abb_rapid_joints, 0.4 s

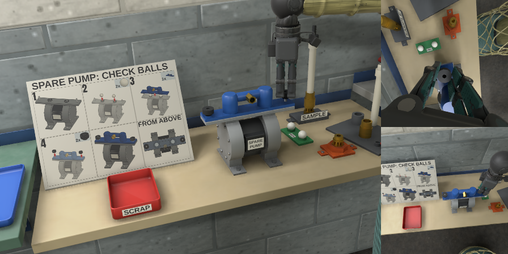R joints 108 24 92 109 109 94 -156, 609 71 995, 0 0 -100, -88 48 0, 29. Torso joints 485. Camera -312 551 1406, 87 -19 -45, -25 -96 -8
MoveAbsJ [107.9,24.3,92.2,108.6,108.8,94.0,-156.3], vmax, fine, tool0;
g_MoveTo 28.5;
Set_torso [484.5];

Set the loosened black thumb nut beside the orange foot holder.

MoveAbsJ [109.0,24.2,92.9,108.0,110.1,94.8,-156.0], vmax, fine, tool0;
g_MoveTo 18.5;
